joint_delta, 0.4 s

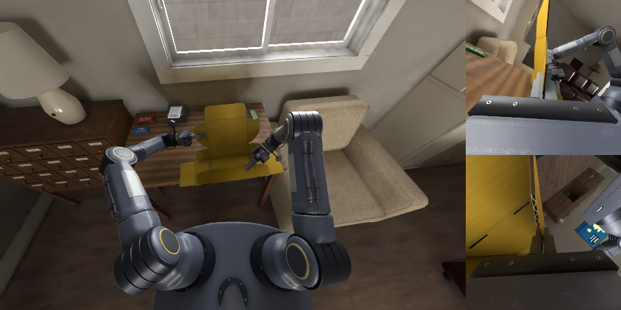R joints -7 69 -26 74 45 86 71, 457 -75 812, -50 68 -54, -80 -11 59, 3. L joints 34 79 26 51 46 88 81, 605 155 902, 6 -98 16, -89 2 45, 2. Torso joints 501. Base. Head 0 54. Camera 47 1 1504, 58 0 -82, 0 -100 0

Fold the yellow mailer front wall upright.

R482421500636533369350497 L499502498499497500502498 B500500500
